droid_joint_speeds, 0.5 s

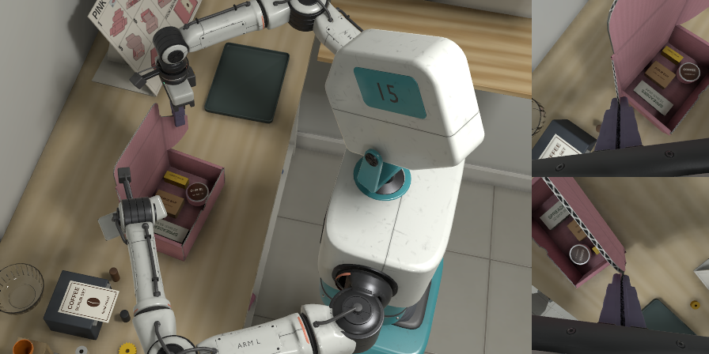R joints 102 32 -104 74 102 -85 0, 562 -210 1007, 1 0 -100, 65 -76 1, 2. L joints 88 36 -90 95 81 -62 15, 572 74 991, 34 -34 -88, -72 -70 -1, 2. Torso joints 407. Base. Camera 83 718 2399, 14 -51 -85, -95 -30 2

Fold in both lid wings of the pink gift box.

[0.07, 0.03, -0.08, 0.27, -0.03, 0.11, 1.09, 1.00, -0.02, -0.19, -0.11, 0.42, -0.84, -0.33, 1.64, 1.00, 0.001, 0.000, 0.000, 0.000]
